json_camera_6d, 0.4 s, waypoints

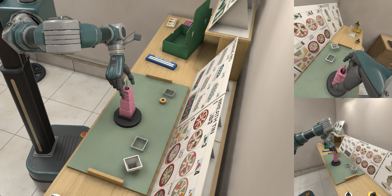R -77 -37 1071, 37 77 52, -35 64 -69, 52, tips 15 1 124, 15 92 126, 6 44 74, -10 40 66, -21 39 59. Base. Camera 891, 3 -73 -68
{"arm": {"position": [-0.077, -0.037, 1.071], "rotation": [0.860, -0.067, -0.506, -0.354, 0.636, -0.686], "gripper": 0.052, "thumb": [0.015, 0.001, 0.124], "index": [0.015, 0.092, 0.126], "middle": [0.006, 0.044, 0.074], "ring": [-0.010, 0.040, 0.066], "little": [-0.021, 0.039, 0.059]}, "base": [0.000, 0.000, 0.000]}

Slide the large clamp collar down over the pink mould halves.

{"arm": {"position": [-0.063, -0.070, 1.032], "rotation": [0.803, 0.016, -0.595, -0.488, 0.592, -0.642], "gripper": 0.052, "thumb": [0.015, 0.001, 0.124], "index": [0.015, 0.093, 0.126], "middle": [0.006, 0.044, 0.074], "ring": [-0.010, 0.040, 0.066], "little": [-0.022, 0.039, 0.058]}, "base": [0.000, 0.000, 0.000]}
